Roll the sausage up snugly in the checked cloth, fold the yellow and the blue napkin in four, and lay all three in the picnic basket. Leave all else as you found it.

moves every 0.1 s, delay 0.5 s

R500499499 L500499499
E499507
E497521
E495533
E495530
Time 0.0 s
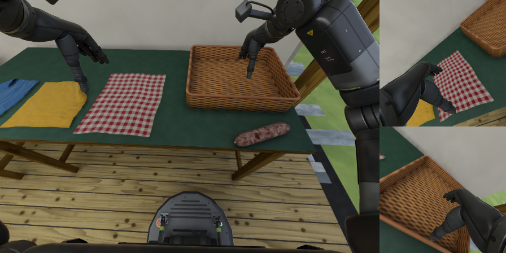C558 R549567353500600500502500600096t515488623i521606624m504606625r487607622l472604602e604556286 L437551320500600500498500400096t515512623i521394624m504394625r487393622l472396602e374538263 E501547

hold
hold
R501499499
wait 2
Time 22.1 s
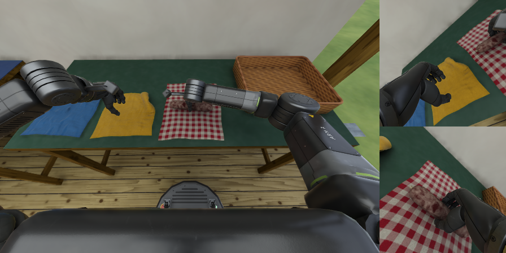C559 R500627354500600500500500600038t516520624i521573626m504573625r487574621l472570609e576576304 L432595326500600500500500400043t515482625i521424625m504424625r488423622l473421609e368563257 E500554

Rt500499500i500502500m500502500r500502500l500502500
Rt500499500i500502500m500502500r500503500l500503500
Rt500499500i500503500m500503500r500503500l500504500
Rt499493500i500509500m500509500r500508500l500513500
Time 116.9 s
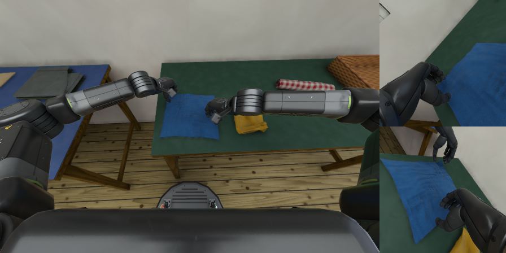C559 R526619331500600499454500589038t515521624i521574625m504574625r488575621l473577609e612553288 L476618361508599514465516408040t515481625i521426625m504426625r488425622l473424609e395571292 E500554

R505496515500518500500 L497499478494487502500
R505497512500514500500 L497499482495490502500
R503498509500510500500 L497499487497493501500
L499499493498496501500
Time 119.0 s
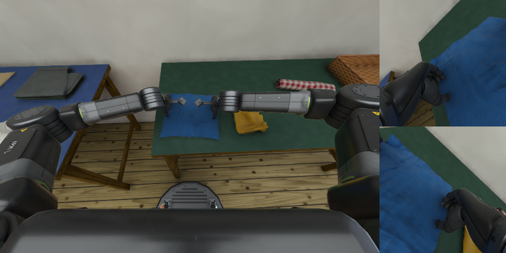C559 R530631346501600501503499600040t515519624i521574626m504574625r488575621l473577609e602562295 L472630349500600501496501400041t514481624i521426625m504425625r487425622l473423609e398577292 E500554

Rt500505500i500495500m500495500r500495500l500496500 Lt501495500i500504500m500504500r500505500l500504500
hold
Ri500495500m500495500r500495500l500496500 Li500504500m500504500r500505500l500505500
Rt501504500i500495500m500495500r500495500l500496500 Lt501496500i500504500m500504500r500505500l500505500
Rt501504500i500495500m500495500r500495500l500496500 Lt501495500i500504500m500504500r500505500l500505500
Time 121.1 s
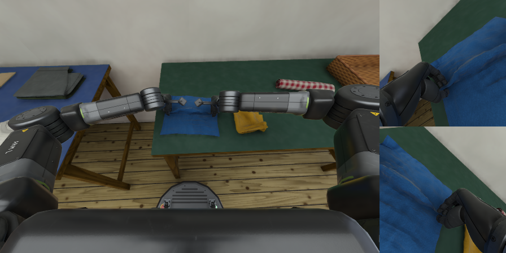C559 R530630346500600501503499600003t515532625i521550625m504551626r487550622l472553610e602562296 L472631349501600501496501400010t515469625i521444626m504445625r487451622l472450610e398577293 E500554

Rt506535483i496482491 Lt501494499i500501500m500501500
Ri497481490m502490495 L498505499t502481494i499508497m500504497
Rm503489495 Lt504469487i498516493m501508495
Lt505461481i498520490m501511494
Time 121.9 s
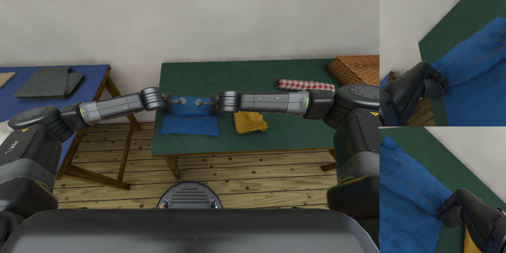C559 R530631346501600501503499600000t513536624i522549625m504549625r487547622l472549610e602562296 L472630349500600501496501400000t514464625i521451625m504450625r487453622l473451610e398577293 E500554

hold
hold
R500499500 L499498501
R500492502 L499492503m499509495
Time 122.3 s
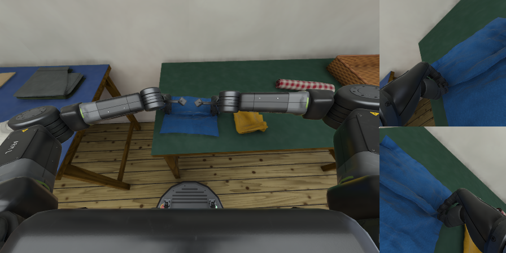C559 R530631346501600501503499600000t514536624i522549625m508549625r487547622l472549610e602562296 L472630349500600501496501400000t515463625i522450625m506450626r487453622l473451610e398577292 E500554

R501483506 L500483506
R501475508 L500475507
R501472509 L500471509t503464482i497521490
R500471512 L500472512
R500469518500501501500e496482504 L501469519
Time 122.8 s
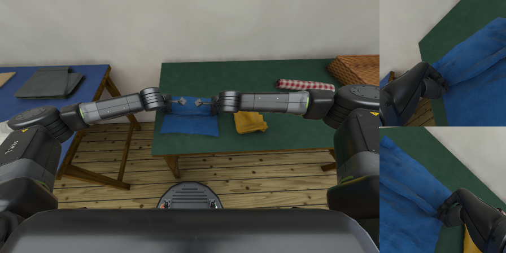C559 R530630346501600500503500600000t514536624i522549625m508549626r487547622l472549610e602561296 L472630349500600500496500400000t517463625i522449626m505453624r487453622l473451610e398576292 E500554

R501466524 L501467524
R501464527 L501464527500499500500e512479513
R501465527 L501465526
R501465526 L501464526
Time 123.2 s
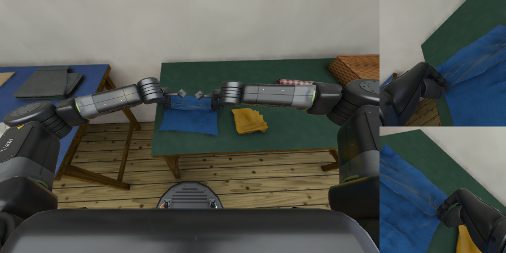C559 R530621350501600500503500600000t514536624i522549625m508549626r487547622l472549610e602557296 L472621353500600500496500400000t517462625i522449626m503455623r487453622l473451610e399572294 E500554

R501465525500500500500 L500465526500500501500
R501472520 L500472521
R501479515 L501479515
R500489507 L500489507
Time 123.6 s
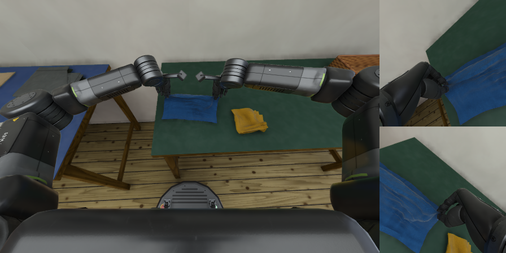C559 R530608359500600500503500600000t514536624i522549625m508549626r487547622l472549610e599549298 L473608362500600500497500400000t517462625i521449626m503455623r487453622l473451610e403564299 E500554

hold
R500499499
hold
hold
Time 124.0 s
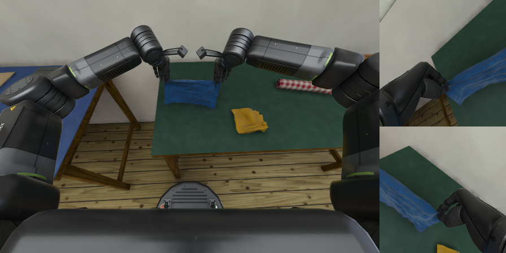C559 R531596369500600500503500600000t514536624i522549625m508549626r487547622l472549610e596545299 L473596372499600499497499400000t516462625i521449626m503455623r487453622l473451610e408559302 E500554

hold
hold
hold
hold
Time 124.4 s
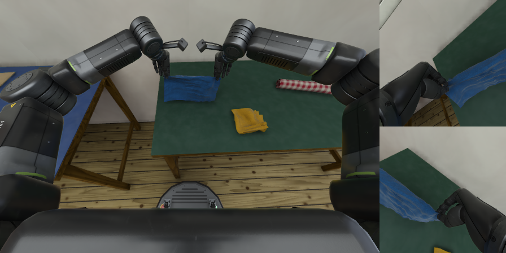C559 R531594370500600500503500600000t514536624i522549625m508549626r487547622l472549610e596544300 L473594373499600500497500400000t516462625i521449626m503455623r487453622l473451610e409558302 E500554

hold
hold
hold
hold
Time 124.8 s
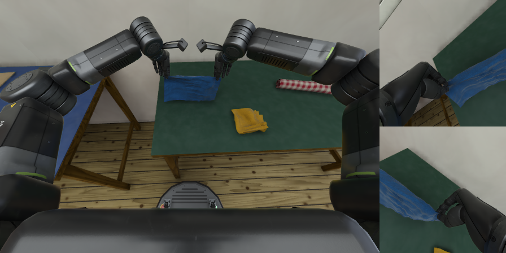C559 R531594370500600500503500600000t514536624i522549625m508549626r487547622l472549610e596545300 L473594373499600500497500400000t516462625i521449626m503455623r487453622l473451610e409558302 E500554

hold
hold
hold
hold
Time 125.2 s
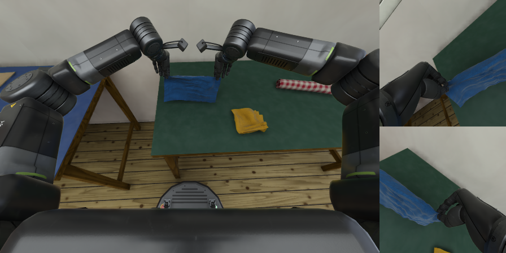C559 R531594370500600500503500600000t514536624i522549625m508549626r487547622l472549610e596545300 L473594373499600500497500400000t516462625i521449626m503455623r487453622l473451610e409558302 E500554

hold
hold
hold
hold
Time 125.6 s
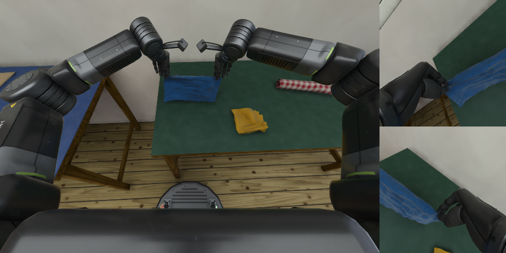C559 R531594370500600500503500600000t514536624i522549625m508549626r487547622l472549610e596545300 L473594373499600500497500400000t516462625i521449626m503455623r487453622l473451610e409558302 E500554

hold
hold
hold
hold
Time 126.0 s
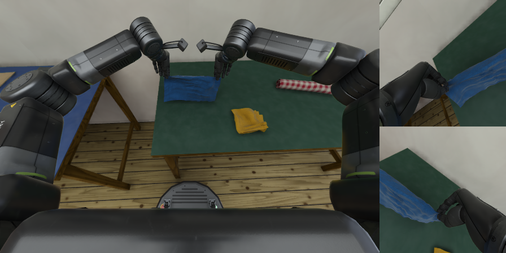C559 R531594370500600500503500600000t514536624i522549625m508549626r487547622l472549610e596545300 L473594373499600500497500400000t516462625i521449626m503455623r487453622l473451610e409558302 E500554

R500503492501500500500e503498498 L500502492501500500500
R500507484502500500500 L500507484503500500500
R500510475504500500500 L499511475504500499500
R499513471505500500500 L499513471505500499500
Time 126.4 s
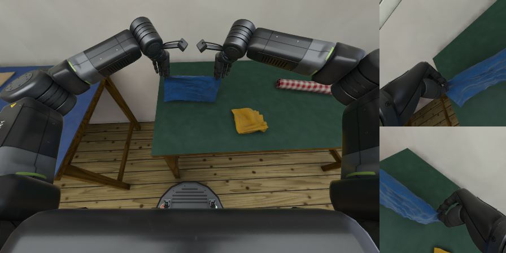C559 R531594370500600500503500600000t514536624i522549625m508549626r487547622l472549610e596545300 L473594373499600500497500400000t516462625i521449626m503455623r487453622l473451610e409558302 E500554

R499514469506500500500 L499514469506500500500e482509488
R499515468506500500500 L499515468506500500500
R499516469505500500500 L499516469505500500500
R499517470505500500500 L499517470505500499500
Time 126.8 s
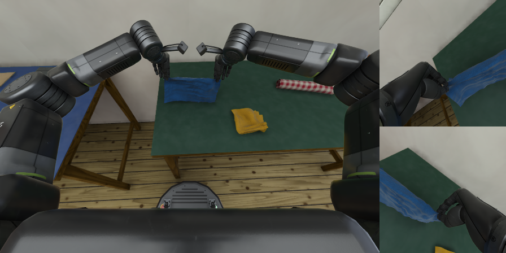C559 R531596366500600502503498600000t514536624i522549625m508549626r487547622l472549610e599545298 L473596369499600502497502400000t516462625i521449626m503455623r487453622l473451610e405561300 E500554

R499518472506499499500 L499518472506500499500
R499520473507500499500e506514496 L499520473507500500500
R499521474508500500500e503514497 L499521474508500500500
R499522474508500500500 L500522474508500500500
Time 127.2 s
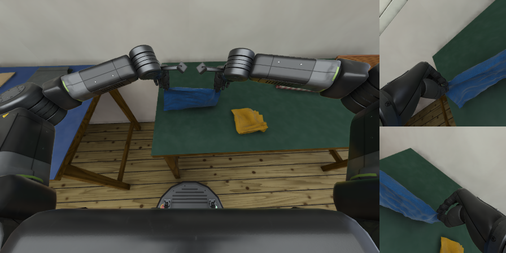C559 R530603355500599510504490599000t514536624i522549625m508549626r487547622l472549610e604549295 L473602358500599510497510401000t516462625i521448626m503455623r487453622l473451610e398565296 E500554

R499521474507500500500 L499521474508500500500
R499522474507500499500 L499521475507500500500t503464482i497523489m502506497e495515489
R499522474508500499500 L499522475507500500500e495516489
R499521475508500500500 L500521475507500500500e497517489
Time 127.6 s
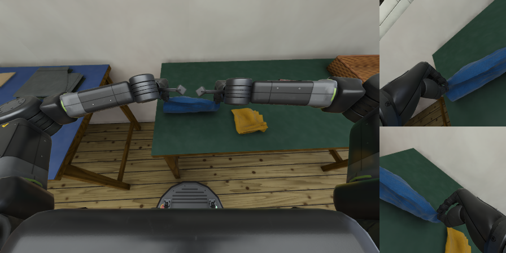C559 R530610344500598519503481598000t514536624i522548625m508549626r487547622l472549610e606555293 L472610347501598519497519402000t517462625i521448626m503455623r487453622l473451610e394572291 E500554

R499518478506500500500 L500519477507500500500m501507496
R500515480506500500500 L499514480506500500500
R500512482505500499500 L499512482505500500500
R500510483505500500500 L499510483505500500500
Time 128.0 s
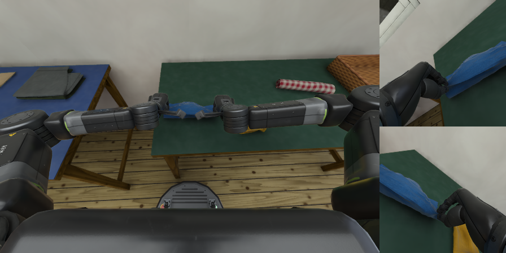C559 R530619335501596529503471596000t514536624i522548625m508549626r487547622l472549610e606563292 L472619338501595530497530405000t517462625i522448626m504455624r487453622l473451610e392578286 E500554

R499507487504500500500e495510501 L500507487504500500500
R499505490503500500500 L500504490503500500500
L500502495
R501500498
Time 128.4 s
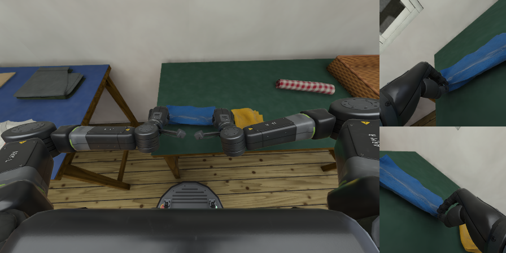C559 R530626327501592538503462592000t514536624i522548625m508549626r487547622l472549610e604571291 L472626330501592538497538408000t517461625i522448626m505454624r487453622l473451610e391585282 E500554

hold
hold
hold
hold
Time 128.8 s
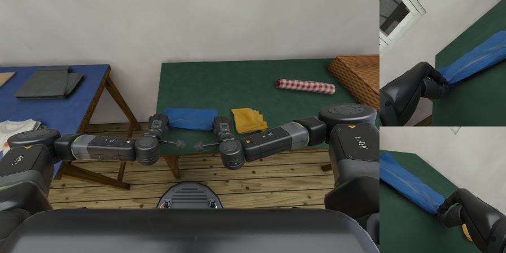C559 R529629322501590543503457590000t514536624i522548625m508549626r487547622l472549610e603574291 L472628325502590543498543410000t518461625i522447626m506454624r487453622l473451610e391588280 E500554

hold
R500499500 L499500500
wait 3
Rt505530486i497485493m497491495r500503500l500503500 Lt502469485i497520491m499504497r500497500l499497500
Rt502511495i499502499m496504498r499512501l498512501 L500499500t499489494i499502498m498490501r499489501l496488501
Rt501488500i500522501m497519500r499523502l499524501 Lt498514499i499483500m499478502r499479501l498474501
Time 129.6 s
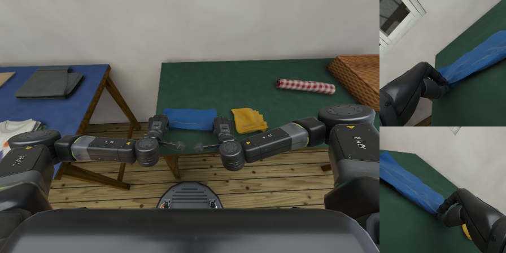C559 R529629322501590543503457590000t514536624i522548625m508549626r487547622l472549610e603574291 L472629325501590543498543410000t517461625i522447626m506454624r487453622l473451610e391588280 E500554

Rt501479501i500526501m498522500r500523500l500525500 Lt498524500i499478500m500475502r500477500l500476500
Rt501476502i499521500m499518500r501515499 Lt498528501i499479499m500482500r501484499l502484499
Ri499513499m499513499r501509499l502509499 Lt499516501i500488499m500487500r501490499l502491499
R500501499t500487500i499505499r500507499l501504499 Lt499513501m500493500r500493499
Rt500487500m500504500 Lt500512501l501497499
Rt499486500 Lt500513501r500498500
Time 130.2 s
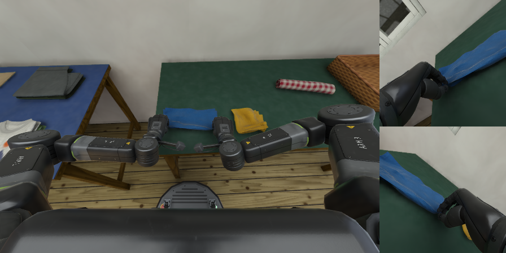C559 R529629322501590543503457590020t515530624i522565626m505565626r487567623l471570611e603574291 L471629325501590543498543410020t516469624i521434626m504435626r486434623l470429611e391588280 E500554

Rt499487501 Lt500513501
Rt499487501 L500502498t500514501
Rt500487501 Lt500514501
R501502498t500487501 Lt500515501
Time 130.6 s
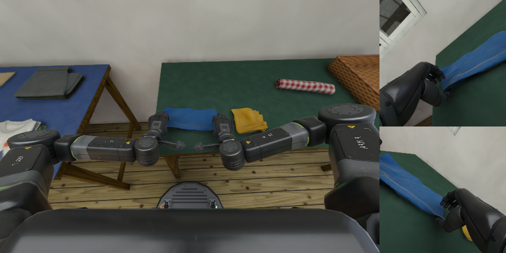C559 R529628323501590543503457590041t515522623i521577625m504577625r487577621l472579609e603574292 L472628326501590543498543410040t515478623i521423625m504423625r487423621l472420610e391587280 E500554

Rt500487501
R500496498t499487501 L500496498t499515501
R500484498t499487501 L500484498e499491504
R499475499500498499500 L501475501500503500500t499512500e496484506
R498471499499494499500t500503500 L502471506499507501500t500498500
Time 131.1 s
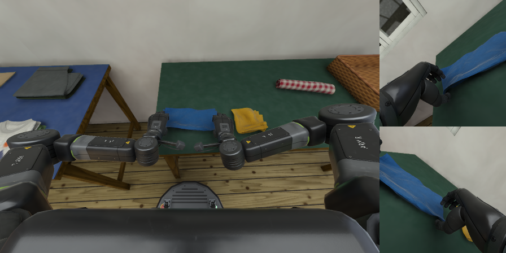C559 R529628323501590543503457590044t515519623i521577625m504578625r487578621l472579609e603573292 L472628326502590543498543410043t515481624i521423625m504423625r487422622l472420609e391587280 E500554

R497478499497489498500t500509500 L502478509497511502500t501491500
R497486500495485498500t500510500e518474491 L502486510496515503500t501490500
R497494500494482497500e519475488 L503494511495517503500t500493500
R496497499494481497500e518478487 L503497512494518503500
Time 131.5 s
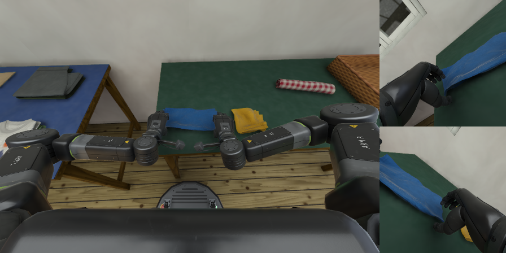C559 R529624322501590543503457590056t515506625i521577625m504578625r487578621l472579609e604571292 L472624325502591543497543410056t514494625i521423625m504423625r487422622l472420609e391584281 E500554

R496498499494481497500e516482486 L503498512494518503500
R496498499494481497500e514481487 L503498512494519503500
R496498499494482497500e513481489 L504498512495519503500
R496498499494482498500e509480491 L503497513495518503500
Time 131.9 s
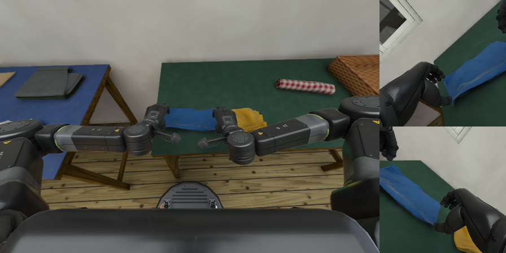C559 R528617322497592538487462592048t515514625i521577625m504578625r487578621l472579609e610561289 L473617329505592538481538410049t515486625i521423625m504423625r487422622l472420609e385575281 E500554

R496498499494482498500 L504498513494518503500
R496498499495482497500 L504497513494518503500
R495498499495482497500 L505498512494518503500
R494498500494481497500 L505498511495518503500
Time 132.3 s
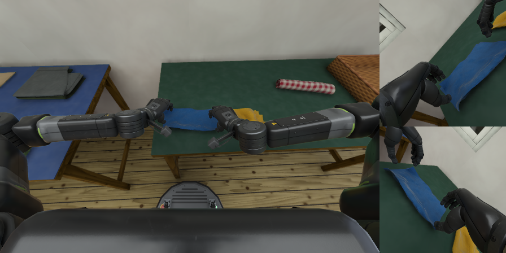C559 R526617322493596529461471588047t515516625i521577625m504578625r487578621l472579609e616554284 L474617334509596528456529415047t515484625i521423625m504423625r487422622l472420609e382567281 E500554

R492498500494481498500 L506498510495518503500
R491499499494482497500 L507499508494518503500
R489499499495482497500e481472513 L510499507495518503500e518480517
R485499499496482497500e476473516 L514499506497519503500
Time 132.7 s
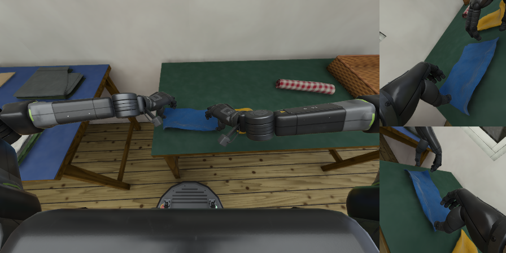C559 R524616321491598519440479577047t515516625i521577625m504578625r487578621l472579609e618546282 L476616338511598518435520427047t515484625i521423625m504423625r487422622l472420609e383558284 E500554

R481500499498481497500e470475519 L519500505498519503500
R477501499498481497500e461474522 L523501503499520503500
R476501499499481497500e456472521 L523501501499519503500
R477502500500483497500e460479518 L523502499499517503500
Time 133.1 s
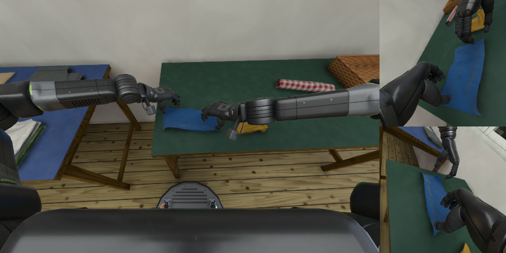C559 R521616321491599508421488560047t515516625i521577625m504578625r487578621l472579609e612535286 L478616342510599507418512444047t515484625i521423625m504423625r487422622l472420609e389549290 E500554

R478501502500485497500e475501515 L522501498500516503500
R476501501499484497500e492525514 L524501498500517503500
R476502498498482497500 L526502498500517503500
R480501498499485498500 L523501499499515502500
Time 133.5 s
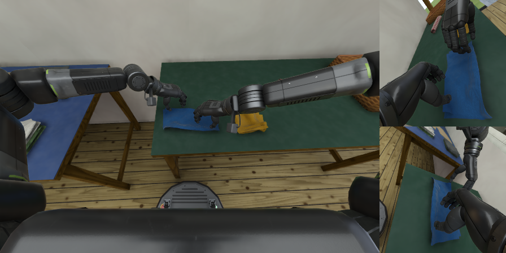C559 R513617321494600503408493538047t515516625i521577625m504578625r487578621l472579609e598524294 L486617344507600503406507467047t515484625i521423625m504423625r487422622l472420609e398551297 E500554

R485500499500489499500 L515500499499511502500
R491499499500494500500 L507499499500506501500
L502499498
hold
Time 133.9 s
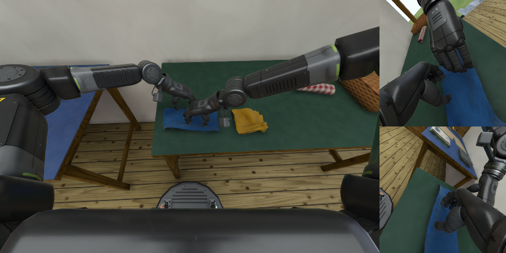C559 R504618321498600501401498516047t515516625i521577625m504578625r487578621l472579609e592530300 L495618344503600501401503490047t515484625i521423625m504423625r487422622l472420609e409554303 E500554

hold
hold
R501508503500498500500 L499508503500498500500
R502517507501497499500 L499516506500496500500
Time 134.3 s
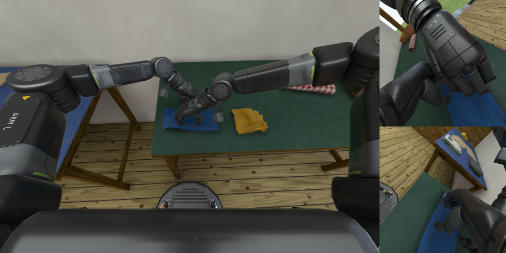C559 R499618321499600500400499503047t515516625i521577625m504578625r487578621l472579609e589535302 L501618344500600500400500503047t515484625i521423625m504423625r487422622l472420609e414556305 E500554

R503524509500497499500 L499523507500496500500
R502524508500497500500 L499523507501496500500e505509501
R501521504500498500500 L499521504
R500515501 L500515501
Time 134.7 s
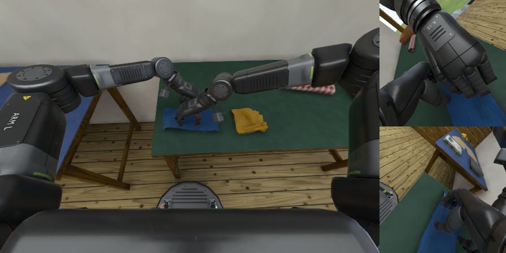C559 R499618321499600500400499502047t515516625i521577625m504578625r487578621l472579609e589536302 L501618344500600500400500503047t515484625i521423625m504423625r487422622l472420609e414556305 E500554

R500510499e496504502 L500510499
R500507499 L499507499
L499505499
Rt501501500
